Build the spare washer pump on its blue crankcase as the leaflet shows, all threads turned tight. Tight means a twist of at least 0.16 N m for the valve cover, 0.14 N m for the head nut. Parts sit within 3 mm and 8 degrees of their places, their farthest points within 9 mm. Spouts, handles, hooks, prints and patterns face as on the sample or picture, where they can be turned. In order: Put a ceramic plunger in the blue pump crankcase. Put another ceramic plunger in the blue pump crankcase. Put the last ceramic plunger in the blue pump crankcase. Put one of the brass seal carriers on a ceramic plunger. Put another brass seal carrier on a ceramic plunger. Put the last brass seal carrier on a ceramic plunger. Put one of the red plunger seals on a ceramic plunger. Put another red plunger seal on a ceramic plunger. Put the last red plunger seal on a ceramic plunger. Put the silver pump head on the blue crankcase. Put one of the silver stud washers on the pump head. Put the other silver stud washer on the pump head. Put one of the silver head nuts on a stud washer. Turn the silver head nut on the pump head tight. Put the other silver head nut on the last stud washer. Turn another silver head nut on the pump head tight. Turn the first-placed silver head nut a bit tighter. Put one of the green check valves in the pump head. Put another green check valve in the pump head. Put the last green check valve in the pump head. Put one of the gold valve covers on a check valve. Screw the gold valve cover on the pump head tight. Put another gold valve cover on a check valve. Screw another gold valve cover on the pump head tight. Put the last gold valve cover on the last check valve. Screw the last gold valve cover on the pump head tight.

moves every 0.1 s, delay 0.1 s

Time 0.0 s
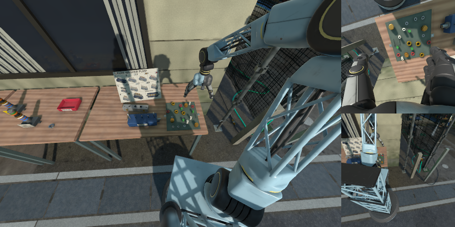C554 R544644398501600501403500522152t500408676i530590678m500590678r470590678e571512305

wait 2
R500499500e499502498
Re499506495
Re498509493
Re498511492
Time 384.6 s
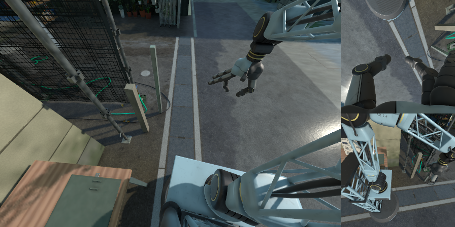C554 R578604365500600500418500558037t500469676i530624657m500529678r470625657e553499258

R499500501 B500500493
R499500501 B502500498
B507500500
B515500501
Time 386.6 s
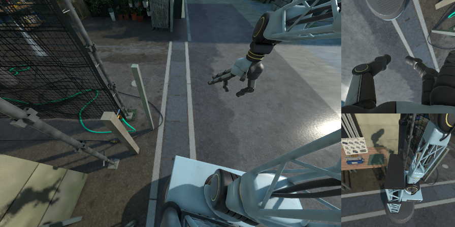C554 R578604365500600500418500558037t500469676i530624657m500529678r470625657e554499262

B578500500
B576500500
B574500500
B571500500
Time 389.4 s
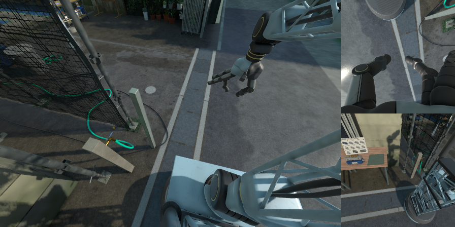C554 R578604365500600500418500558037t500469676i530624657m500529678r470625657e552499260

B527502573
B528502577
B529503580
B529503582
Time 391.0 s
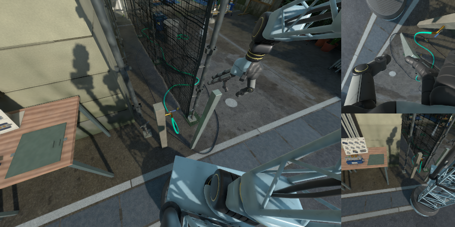C554 R578604365500600500418500557037t500469676i530624657m500529678r470625657e552499260

B521502559
B519502553
R501500500 B517502547
B515502542
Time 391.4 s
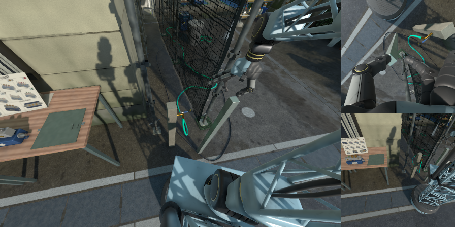C554 R578604365500600500418500557037t500469676i530624657m500529678r470625657e553499259

B513501535
B510501529
R501499499 B508501523
R501500499500501500500 B506501518
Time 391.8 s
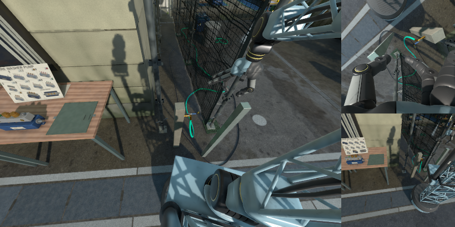C554 R578604365500600500418500557037t500469676i530624657m500529678r470625657e553499259

R501500499 B503501511
hold
hold
hold
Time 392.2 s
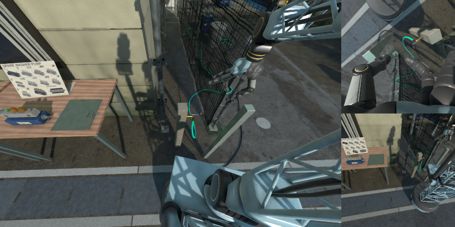C554 R578604365500600500418500558037t500469676i530624657m500529678r470625657e553499259

hold
hold
hold
B500500500
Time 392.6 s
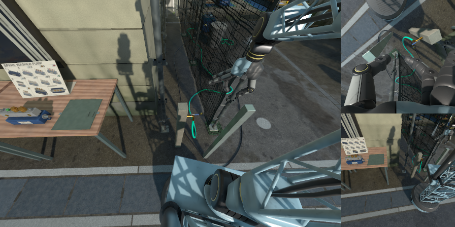C554 R578604365500600500418500558037t500469676i530624657m500529678r470625657e553499259

B506500500
B519500500
B535500497
B548499491
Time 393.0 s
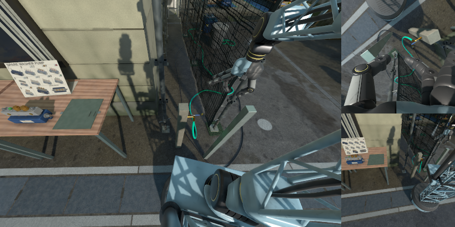C554 R578604365500600500418500558037t500469676i530624657m500529678r470625657e553499261

B557499490
B561498492
B561498493
B556498495
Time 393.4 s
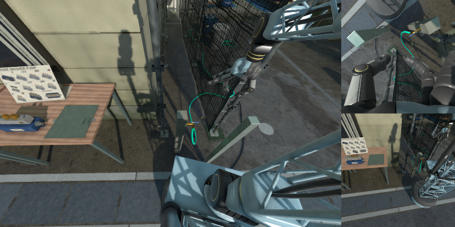C554 R578604365500600500418500558037t500469676i530624657m500529678r470625657e554499261

B546498498
B533498498
B517498499
hold
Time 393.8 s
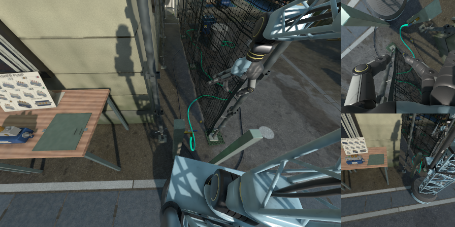C555 R578604365500600499418500558037t500469676i530624657m500529678r470625657e553499259

hold
hold
hold
hold
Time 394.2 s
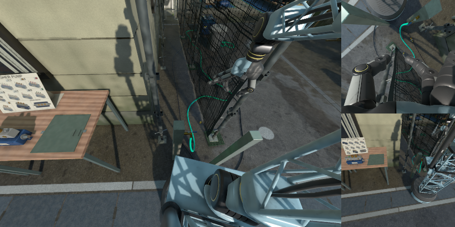C554 R578604365500600500418500558037t500469676i530624657m500529678r470625657e553499258

hold
hold
hold
B500500500
